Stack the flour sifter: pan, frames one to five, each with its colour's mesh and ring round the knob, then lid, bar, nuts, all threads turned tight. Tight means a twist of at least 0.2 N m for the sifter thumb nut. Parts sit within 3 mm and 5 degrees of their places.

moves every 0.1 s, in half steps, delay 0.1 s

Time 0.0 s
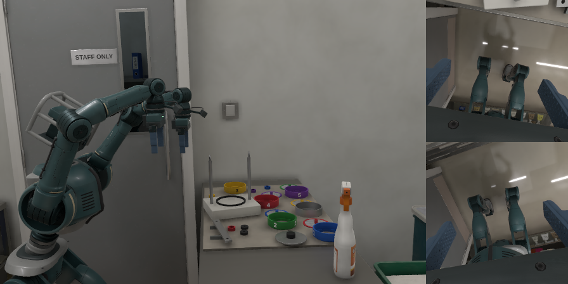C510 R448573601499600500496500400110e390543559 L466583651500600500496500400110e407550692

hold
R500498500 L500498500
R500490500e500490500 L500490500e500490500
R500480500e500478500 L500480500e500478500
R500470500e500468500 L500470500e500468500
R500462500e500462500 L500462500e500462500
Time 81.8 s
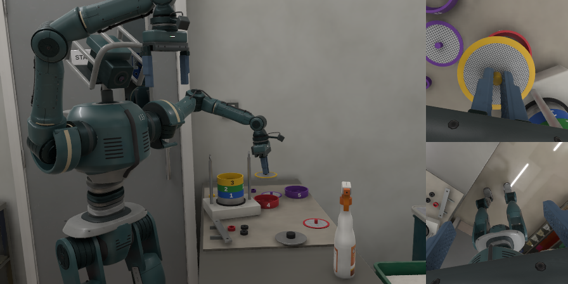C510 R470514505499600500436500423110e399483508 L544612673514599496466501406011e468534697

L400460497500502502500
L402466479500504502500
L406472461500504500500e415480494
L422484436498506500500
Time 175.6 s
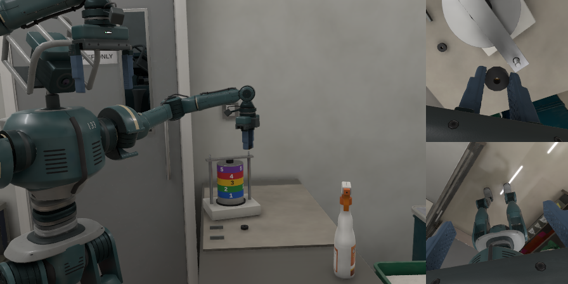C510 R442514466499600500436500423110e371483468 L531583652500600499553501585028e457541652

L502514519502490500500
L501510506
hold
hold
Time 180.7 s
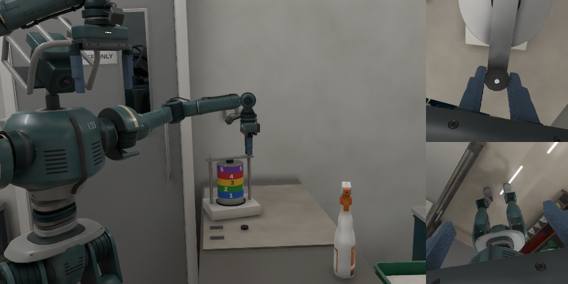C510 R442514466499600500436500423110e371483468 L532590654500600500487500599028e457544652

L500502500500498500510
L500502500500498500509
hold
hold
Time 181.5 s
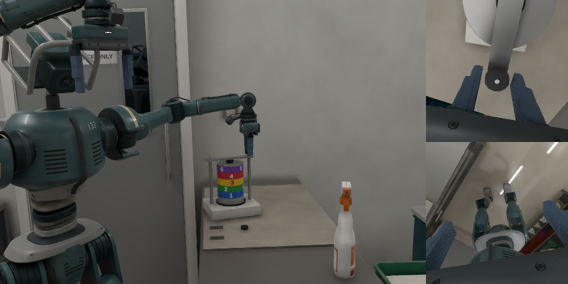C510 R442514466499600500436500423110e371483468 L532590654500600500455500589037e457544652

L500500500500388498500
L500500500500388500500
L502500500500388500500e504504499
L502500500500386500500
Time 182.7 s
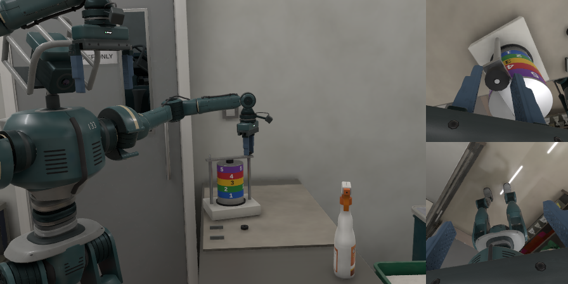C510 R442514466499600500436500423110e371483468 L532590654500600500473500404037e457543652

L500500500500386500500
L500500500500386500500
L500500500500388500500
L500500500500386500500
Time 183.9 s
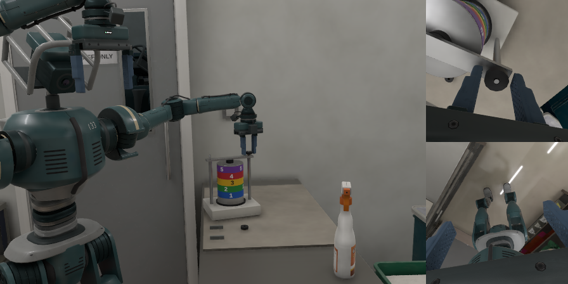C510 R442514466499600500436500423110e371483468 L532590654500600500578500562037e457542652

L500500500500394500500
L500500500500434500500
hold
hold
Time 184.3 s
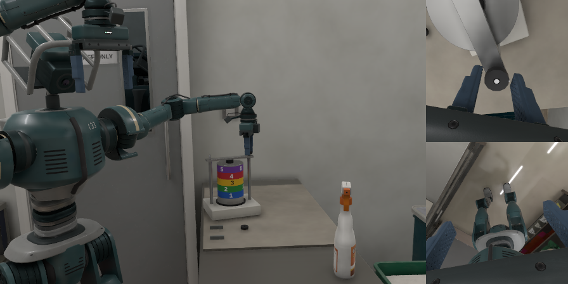C510 R442514466499600500436500423110e371483468 L532590654500600499529501596037e457541652

L500498500502500500485
hold
hold
hold
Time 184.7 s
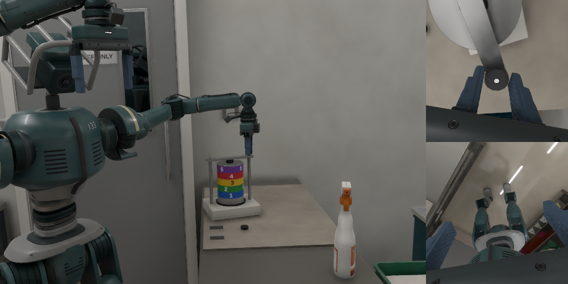C510 R442514466499600500436500423110e371483468 L532590654500600500528500596026e457541652

L500502500498508500500
L500502500498546500500
L500502500500588500500
L500502500500608500500
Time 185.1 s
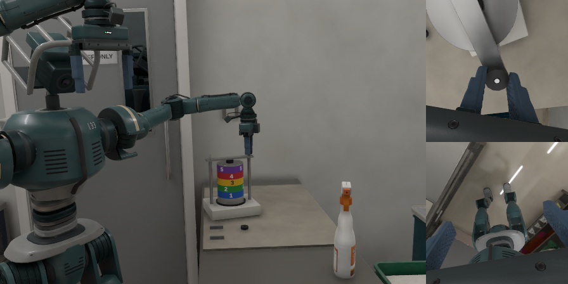C510 R442514466499600500436500423110e371483468 L532590654500600500558500581026e457541652

L500502500500610500500
L500502500500612500500
L500502500500612500500
L500502500500612500500e500510502
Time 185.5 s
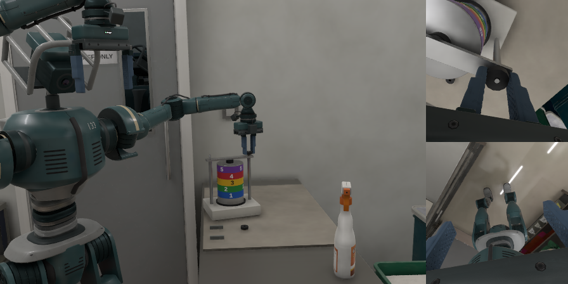C510 R442514466499600500436500423110e371483468 L532590654501600500598499522026e457541652

L500502500500610500500
L500502500500612500500
L500502500500612500500
L500502500500612500500
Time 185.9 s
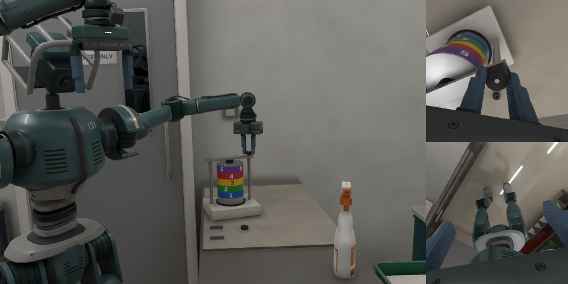C510 R442514466499600500436500423110e371483468 L532590654501600500576499435026e457543653

L500502500500612500500
L500502500500610500500
L500502500500614500500
L500502500500614500500
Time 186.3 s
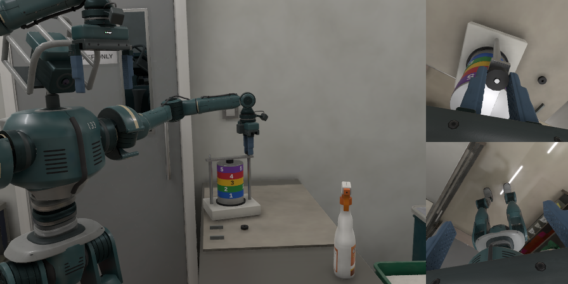C510 R442514466499600500436500423110e371483468 L532590654501600500513499401026e457543653

L500502500502612500500
L500502500502612500500
L500502500500612500500
L500502500500610500500
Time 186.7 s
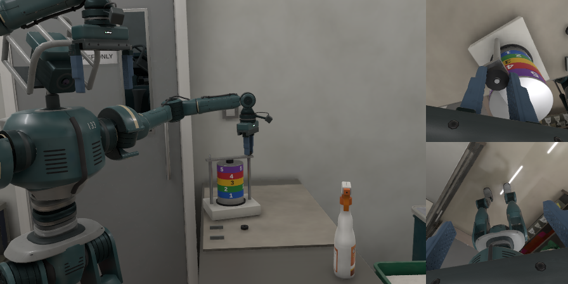C510 R442514466499600500436500423110e371483468 L532590654501600499428500431026e457543652

L500502500502612500500e502508500
L500502500500612500500
L500502500500612500500
L500502500500610500500
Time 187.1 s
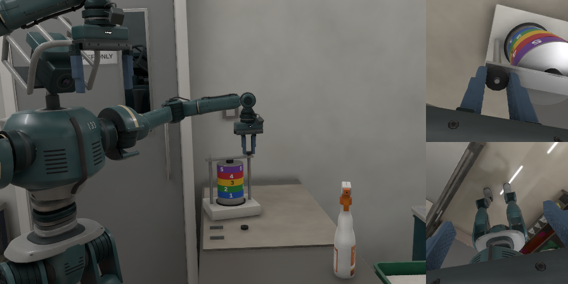C510 R442514466499600500436500423110e371483468 L532590654500600500400500507026e457544652

L500502500500612500500
L500502500500612500500
L500502500500614500500
L500502500500612500500
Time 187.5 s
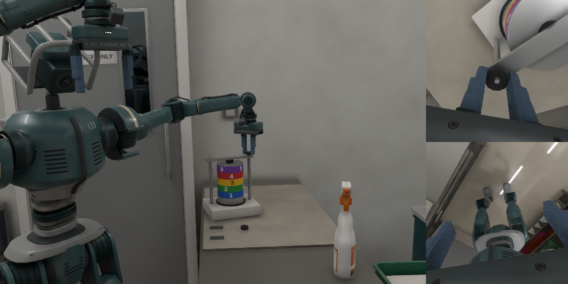C510 R442514466499600500436500423110e371483468 L532590654500600500430500571026e457544652

L500502500500604500500
L500502500500566500500
hold
hold
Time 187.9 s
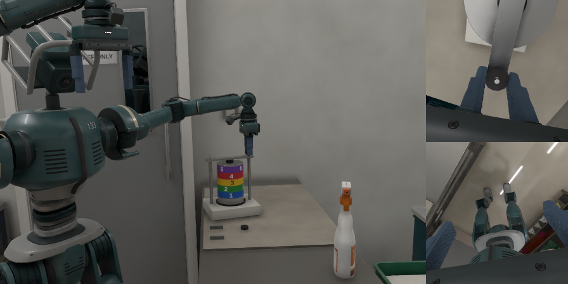C510 R442514466499600500436500423110e371483468 L532590654500600500483500599026e457544652

hold
L500502500500500500511
hold
hold
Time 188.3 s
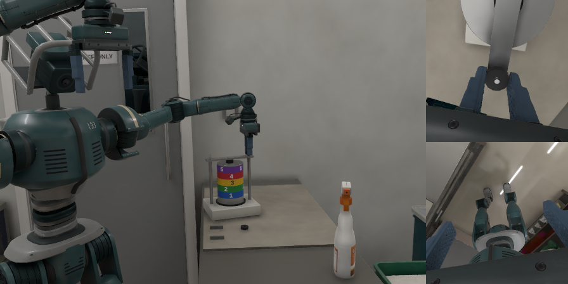C510 R442514466499600500436500423110e371483468 L532591654500600500484500599036e457544652

hold
L500498500500474500500
L500498500500430500500
L500500500500398500500e500502500
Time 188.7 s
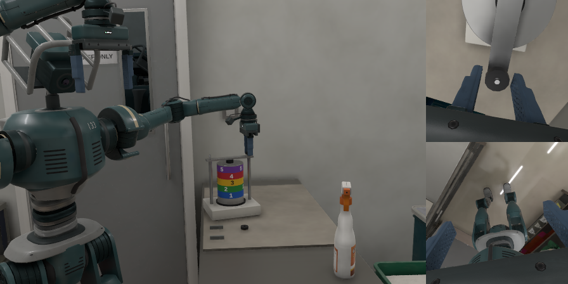C510 R442514466499600500436500423110e371483468 L532590654500600500470500595037e457544652

L500500500500388498500
L500500500500388500500
L500500500500388500500
L502500500500388500500
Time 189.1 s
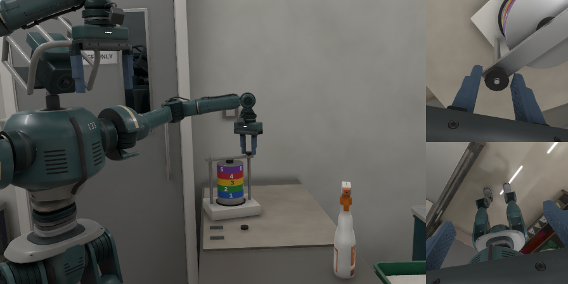C510 R442514466499600500436500423110e371484468 L532590654500600500409500542037e457543652

L500500500500388500500
L500500500500388500500e502506500
L500500500500386500500
L500502500500386500500
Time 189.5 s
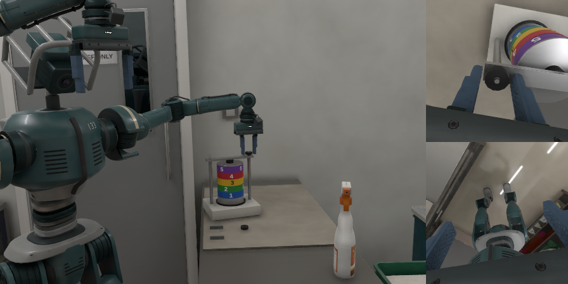C510 R442514466499600500436500423110e371483468 L532590654501600500408500462037e457544653

L500500500500386500500
L500498500500388500500
L500500500500388500500
L500502500500386500500
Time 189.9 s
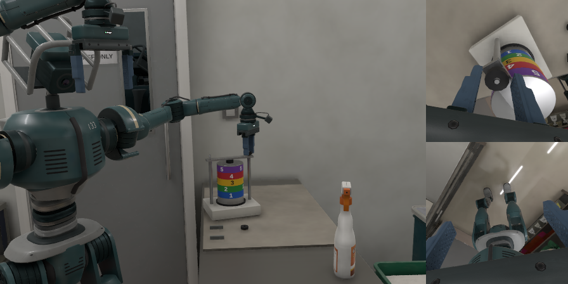C510 R442514466499600500436500423110e371483468 L532590654500600500467500406037e457543652

L500500500500388500500
L500500500500390500500
L500500500500388500500
L500500500500388500500
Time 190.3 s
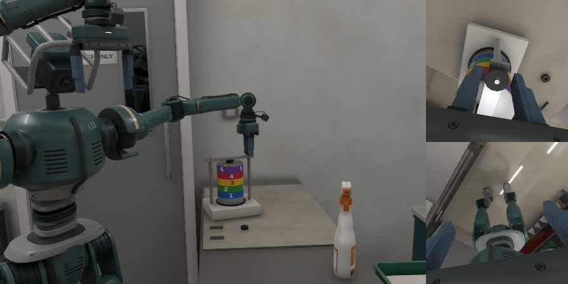C510 R442514466499600500436500423110e371483468 L532590654500600500547500412037e457542652

L500500500500386500500e500502500
L500500500500386500500
L500500500500388500500
L500500500500388498500
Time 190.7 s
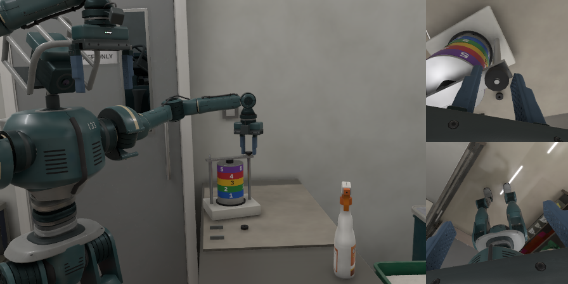C510 R442514466499600500436500423110e371483468 L532590654500600500599500488037e457542652

L500500500500388498500
L500500500500388500500
L500500500500388500500
L500500500500388500500e502504500
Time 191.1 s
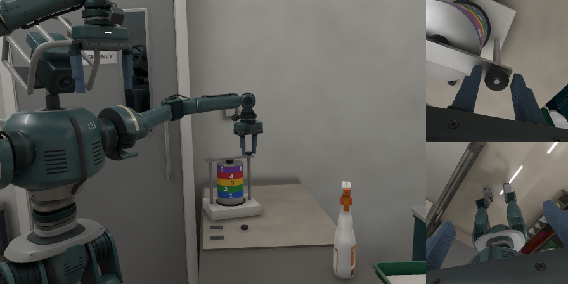C510 R442514466499600500436500423110e371483468 L532590654500600500576500565037e457541652

L500500500500388500500
L500500500500412500500
L500500500500458500500
hold
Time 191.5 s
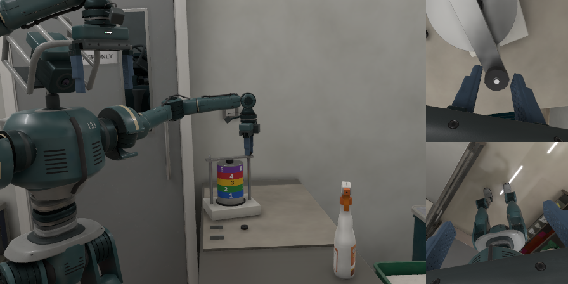C510 R442514466499600500436500423110e371483468 L532590654500600500526500596037e457542652

hold
L500500500500500500485
hold
hold
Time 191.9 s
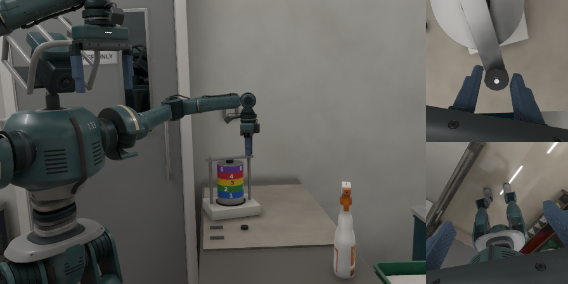C510 R442514466499600500436500423110e371483468 L532590654500600500525500597028e457542652

hold
L500500500500526500500
L500500500500570500493
L500500500500600500504
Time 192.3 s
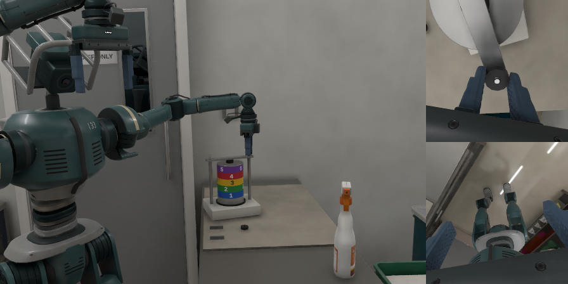C510 R442514466499600500436500423110e371483468 L532590654500600500547500588027e457542652

L500500500500612500500
L500500500500614500500
L500500500500614500500
L500500500500614500500
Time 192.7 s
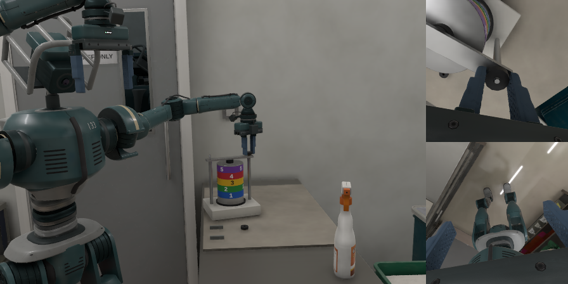C510 R442514466499600500436500423110e371483468 L532590654500600500594500535027e457542652

L500500500500612500500
L500500500500612500500
L500500500500614500500
L500500500500612500500e504510501
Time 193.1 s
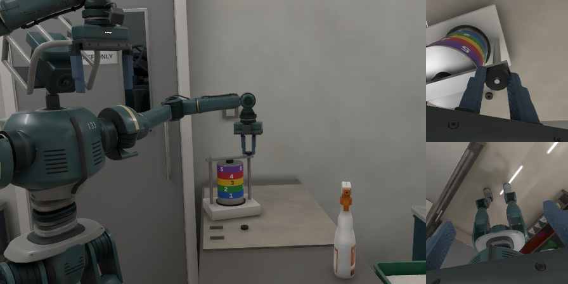C510 R442514466499600500436500423110e371483468 L532590654500600500589500454027e457542652

L500500500500614500500
L502500500500614500500
L502500500500614500500
L502500500500612500500
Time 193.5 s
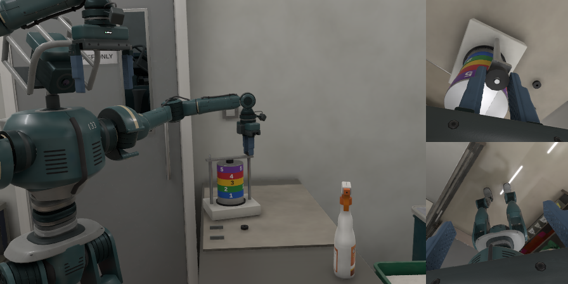C510 R442514466499600500436500423110e371483468 L532590654501600500515500401027e457543653

L502500500500612500500
L500500500500612500500
L500500500500612500500
L500500500500612500500
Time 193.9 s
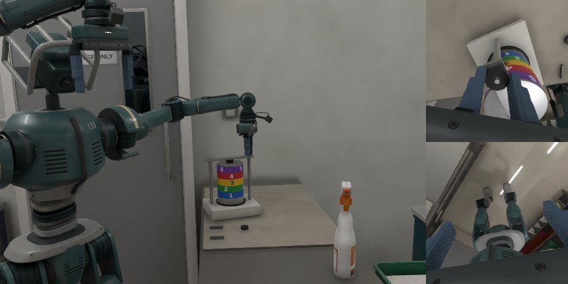C510 R442514466499600500436500423110e371483468 L532591654501600500436500423027e457543653

L500500500500612500500
L500500500500612500500
L500500500500614500500
L500500500500612500500
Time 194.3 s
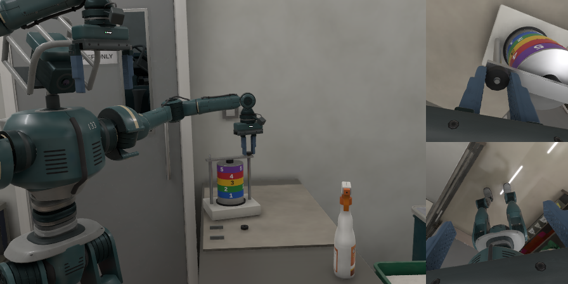C510 R442514466499600500436500423110e371483468 L532591654501600500401500485027e457543653

L500500500500612500500
L500500500500614500500
L500500500500614500500e502508500
L500500500500612500500
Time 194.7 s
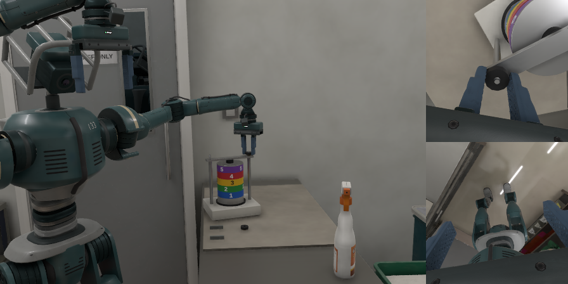C510 R442514466499600500436500423110e371483468 L532591654500600500430500571027e457544653

L500500500500612500500
L500500500500588500500
L500500500500542500500
L500500500500512500500
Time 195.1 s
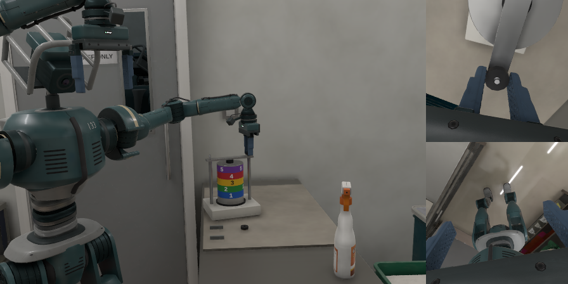C510 R442514466499600500436500423110e371483468 L532591654500600500481500598027e457544653

hold
hold
L500500500500500500510
hold
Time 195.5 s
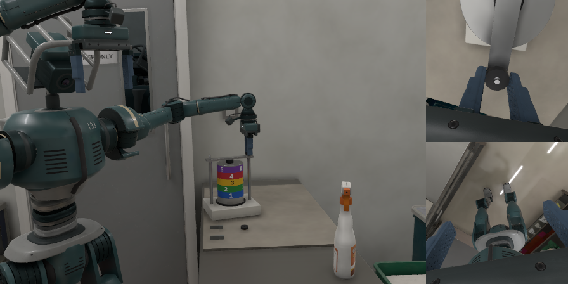C510 R442514466499600500436500423110e371483468 L532591654500600500483500599031e457544653

hold
hold
L500500500500474500500
L500500500500430500500
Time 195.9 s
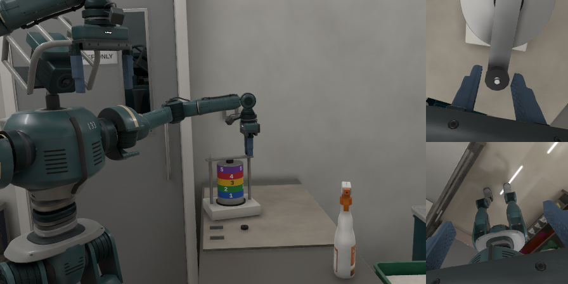C510 R442514466499600500436500423110e371483468 L532591654500600500477500597037e457544652

L500500500500398500500
L500500500500390500500
L500500500500388500500
L500500500500388500500
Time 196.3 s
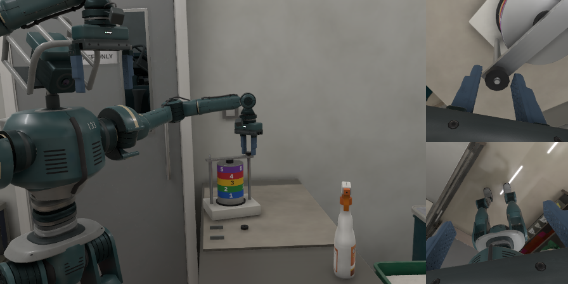C510 R442514466499600500436500423110e371483468 L532591654500600500415501552037e457543653

L500500500500388500500e502504500
L500500500500388500500
L500500500500388500500
L500500500500386500500
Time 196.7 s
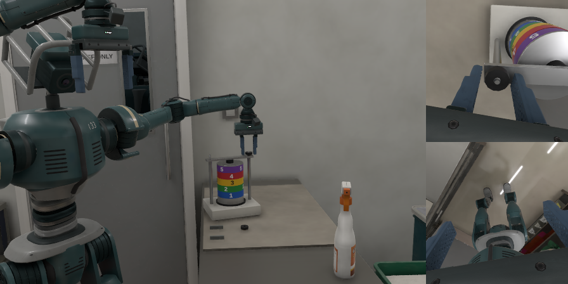C510 R442514466499600500436500423110e371483468 L532591654501600500404500472037e457544653

L500500500500386500500
L500500500500386500500
L500500500500388500500
L500500500500386500500
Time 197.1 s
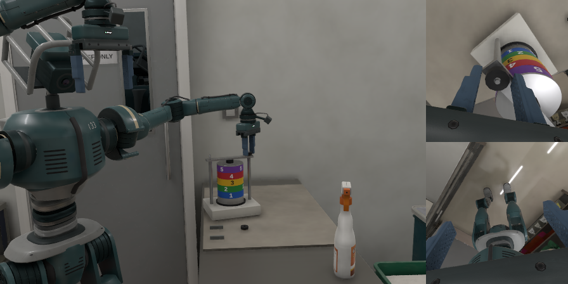C510 R442514466499600500436500423110e371483468 L532591654501600500467500406037e457543653

L500500500500388500500e500504500
L500500500500386500500
L500500498498386500500
L500500500498390500500
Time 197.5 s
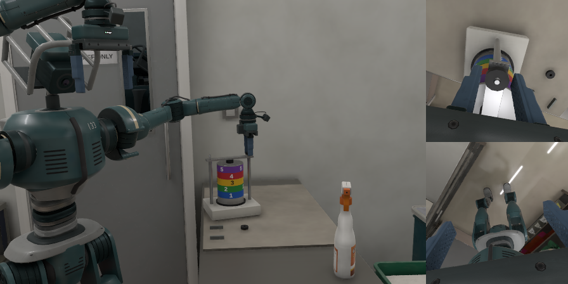C510 R442514466499600500436500423110e371484468 L532591654501600500548499412037e457543653

L500500500500388500500
L500500500500386500500
L500500500500388500500
L500500500500388500500
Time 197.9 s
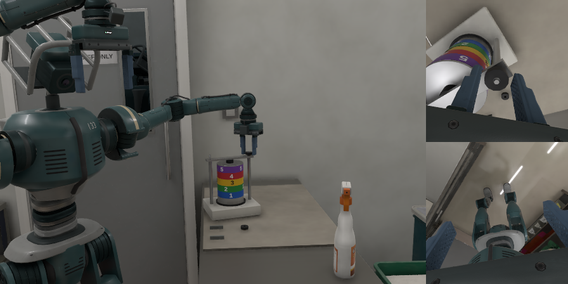C510 R442514466499600500436500423110e371484468 L532591654500600500597500477037e457542652

L500500500500386500500
L500500500500388500500e502506500
L500500500500386500500
L500500500500388500500
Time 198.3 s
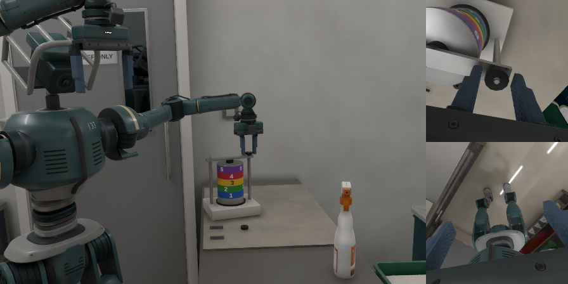C510 R442514466499600500436500423110e371483468 L532591654500600500587500548037e457542652

L500500500500390500500
L500500500500388500500
L500500500500412500500
L500500500500456500500
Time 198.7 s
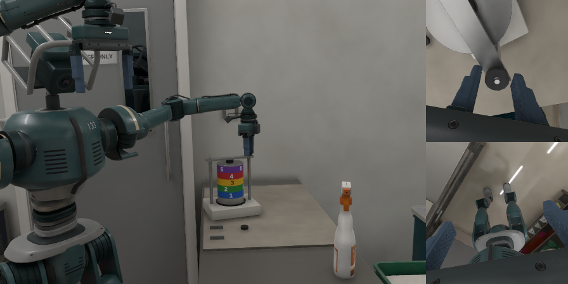C510 R442514466499600500436500423110e371483468 L532591654500600500530500595037e457542652

hold
hold
L500500500500500500484
hold
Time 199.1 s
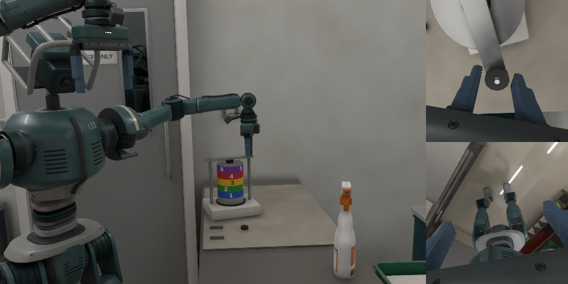C510 R442514466499600500436500423110e371483468 L532591654500600500525500597035e457542652

hold
hold
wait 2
L500500500500526500500
L500500500500570500500
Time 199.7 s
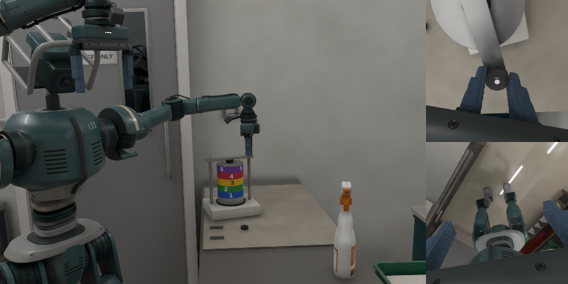C510 R442514466499600500436500423110e371483468 L532591654500600500532500595026e457542652

L500500500500600500500
L500500500500612500500
L500500500500614500500
L500500500500614500500
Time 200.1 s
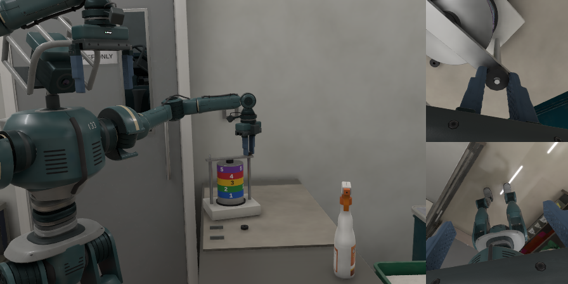C510 R442514466499600500436500423110e371483468 L532591654500600500584500553026e457542652

L500500500500612500500
L500500500500612500500
L500500500500614500500
L500500500500612500500
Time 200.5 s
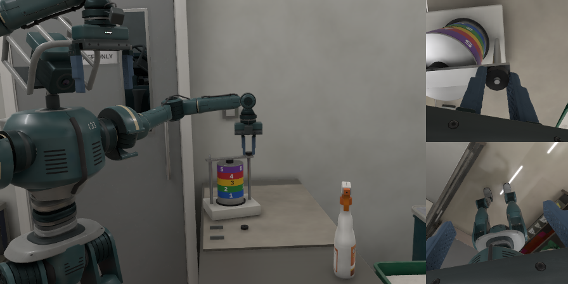C510 R442514466499600500436500423110e371483468 L532591654500600500593500464026e457542652

L500500500500614500500e504508501
L502500500500612500500
L502500500500612500500
L502500500500612500500
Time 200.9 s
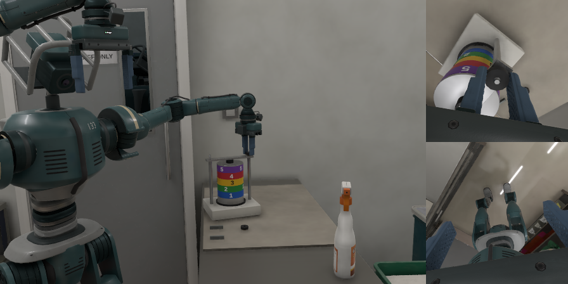C510 R442514466499600500436500423110e371484468 L532591654501600500535500406026e457543653

L502500500500612500500
L502500500500614500500
L502500500500614500500
L502500500500612500500
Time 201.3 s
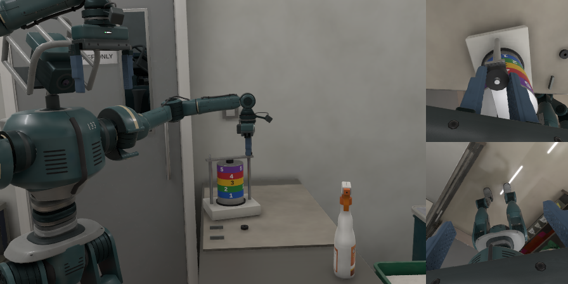C510 R442514466499600500436500423110e371484468 L532591654501600500454500411026e457543653

L502500500500612500500
L500500500500614500500
L500500500500612500500
L500500500500612500500
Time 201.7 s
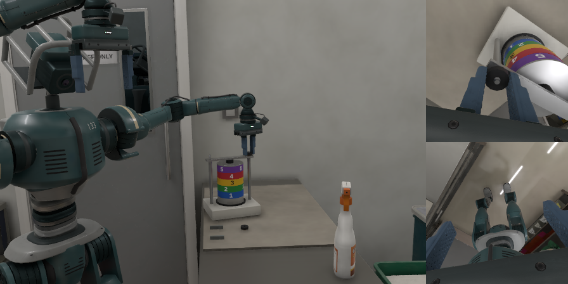C510 R442514466499600500436500423110e371484468 L532591654501600500406500465026e457543653

L500500500500614500500
L500500500500614500500e502508500
L500500500500614500500
L500500500500614500500
